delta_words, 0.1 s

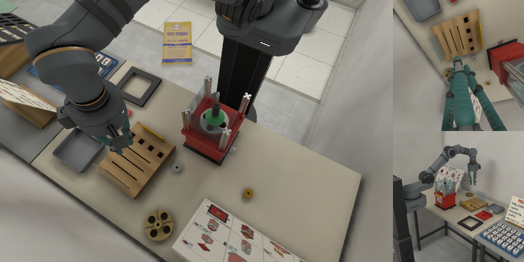R -205 524 202, -5 100 -6, 18 7 98, 28. Base. Camera 754, -1 91 41, 100 1 0

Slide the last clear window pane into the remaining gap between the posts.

R left 39 down 28 near 26 tipnear 2 cw 14
